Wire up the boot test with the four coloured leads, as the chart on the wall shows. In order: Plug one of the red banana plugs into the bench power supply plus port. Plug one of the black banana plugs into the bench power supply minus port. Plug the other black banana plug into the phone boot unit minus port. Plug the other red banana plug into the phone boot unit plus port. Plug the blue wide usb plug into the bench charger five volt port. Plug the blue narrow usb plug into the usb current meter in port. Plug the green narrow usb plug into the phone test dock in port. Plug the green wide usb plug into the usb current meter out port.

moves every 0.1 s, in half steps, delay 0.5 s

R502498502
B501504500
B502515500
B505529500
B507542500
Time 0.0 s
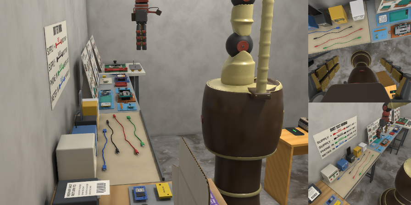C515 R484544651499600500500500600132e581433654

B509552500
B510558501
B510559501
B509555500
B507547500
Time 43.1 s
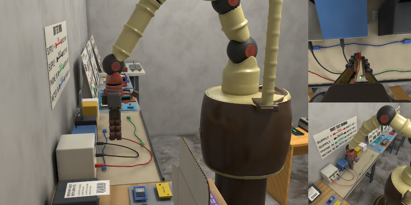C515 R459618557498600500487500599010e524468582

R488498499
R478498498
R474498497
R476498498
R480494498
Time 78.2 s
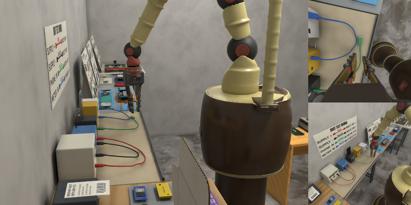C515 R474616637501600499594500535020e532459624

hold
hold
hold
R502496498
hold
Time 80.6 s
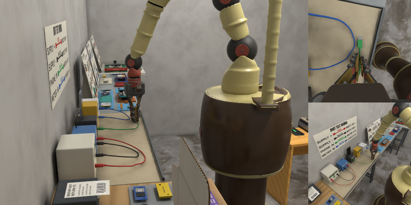C515 R474627638500600500594500535003e524467626

R512494497500538500500
R510504497500530500500
R504508498500518500511
hold
R502500500
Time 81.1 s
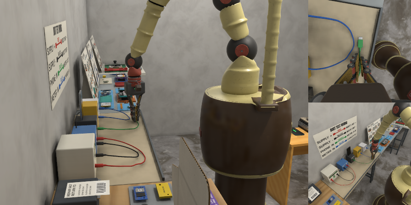C515 R474626638500600500595500531003e526466626

hold
hold
hold
R502494500500500500516
R502482502
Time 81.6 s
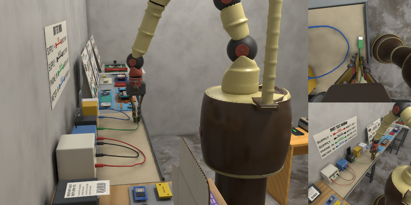C515 R476627637500600500600500510003e526466626

R501470508
R501470528500502500500
R499480546
R499490546500502500500
R500496534
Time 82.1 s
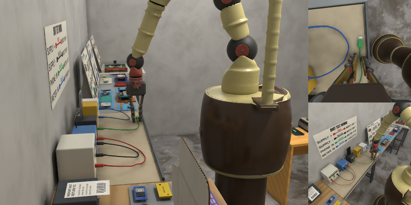C515 R476627637500600500600500510018e526466626

R500496518
hold
hold
hold
hold
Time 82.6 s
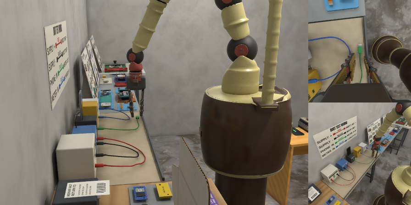C515 R476621644500600499600500509029e529463630

R502506500500502500496
R502516502500504500500
R502522502500506500500
R502520502
R502518500
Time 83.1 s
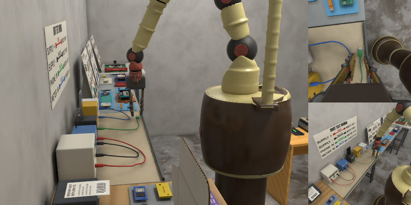C515 R475621647500600500600500508029e529463631

R502520500500502502472
hold
R498520498
hold
R490518499
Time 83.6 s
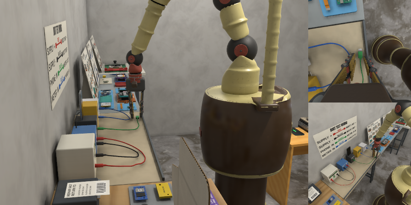C515 R475624648501600500600499505028e527466631

hold
hold
hold
hold
hold
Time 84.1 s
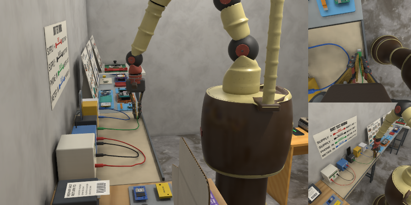C515 R475625648502600501600498504001e525467631

R502504500
R502496500498498502517
R502484500
R506474497498500502500
R506472497
R504478500
